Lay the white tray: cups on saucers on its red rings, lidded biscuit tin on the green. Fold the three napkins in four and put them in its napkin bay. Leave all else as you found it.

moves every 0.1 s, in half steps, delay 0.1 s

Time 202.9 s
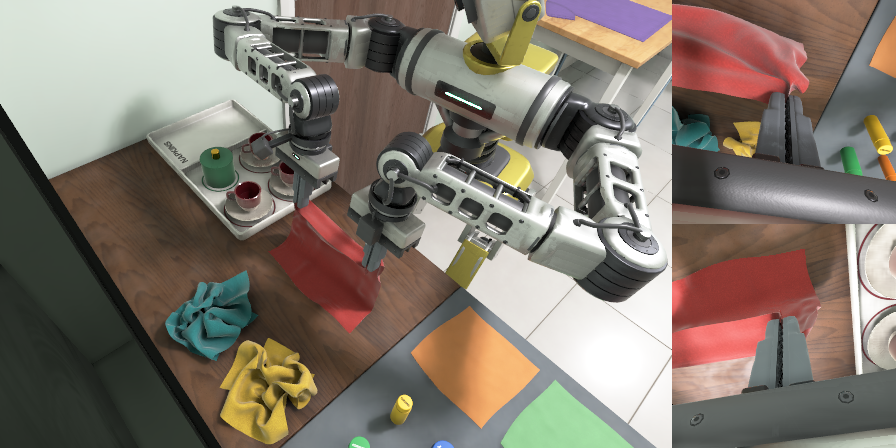C550 R493653394490599491433500574002e459606459 L524653360490599491567500426002e593607332

R541518537507500492500e500506503 L541518537507500492500
R542514536508500491500 L541514537507500492500
R542512538508500491500 L542512536507500490500
R540508535508500491500 L540508535507500490500
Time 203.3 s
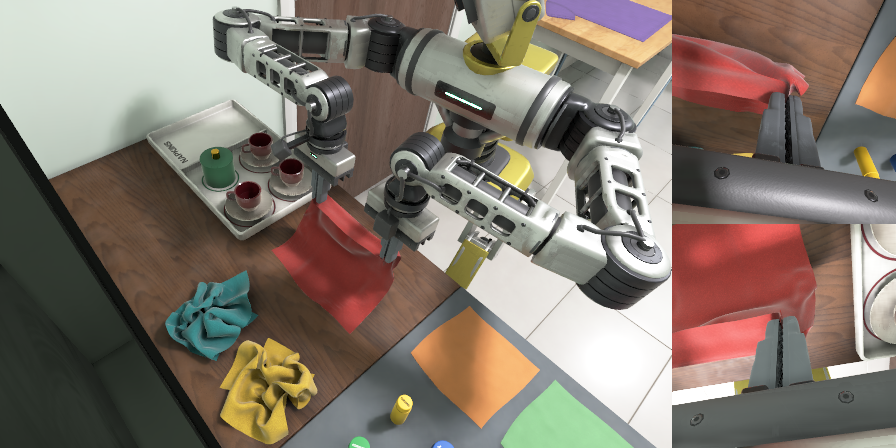C550 R502657402496600496433500574002e459607460 L533657368495600496567500426002e595610331

R524504522505500494500 L524504522505500494500
R508502507503500498500
R500500500 L500500500
hold
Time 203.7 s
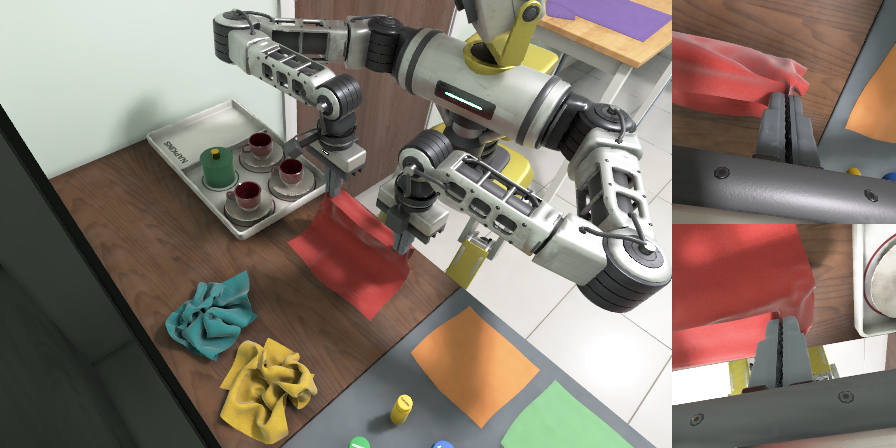C550 R507658407500600500433500574002e458608460 L538658372500600500567500426002e596611330

hold
L500500500
R498508497 L499508498
R494522495 L494522495e502504499
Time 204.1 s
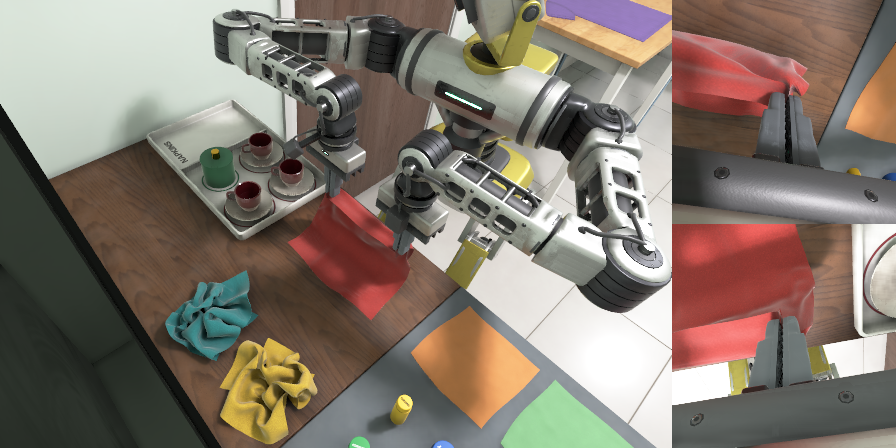C550 R507658406500600500433500574002e458608460 L538658372500600500567500426002e596611330

R491530492 L490530490
R486530488 L486528488
R483526485 L483526485
R479522483 L479524483
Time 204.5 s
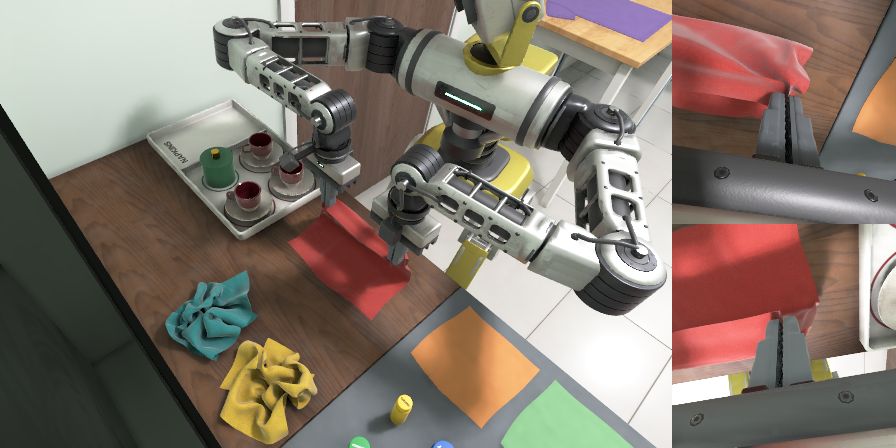C550 R505664404500600500433500574002e458611460 L536664370500600500567499426002e596613330

R478520481 L478522481
R479520479 L478520481
R480522480 L479522483
R481526485 L481526482
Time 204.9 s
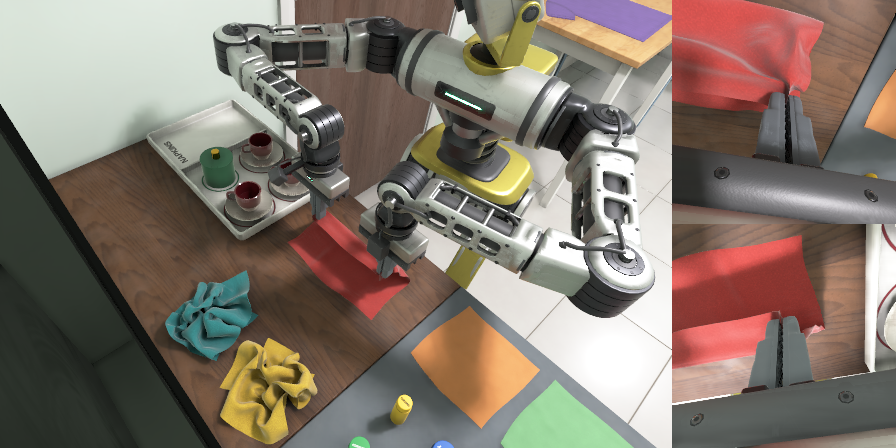C550 R500669400500600500433500574002e458613459 L531669366500600500567499426002e594615331

R482528486 L482528483
R483528485 L485528487
R487530487 L486530488
R490532490e500508497 L487530490
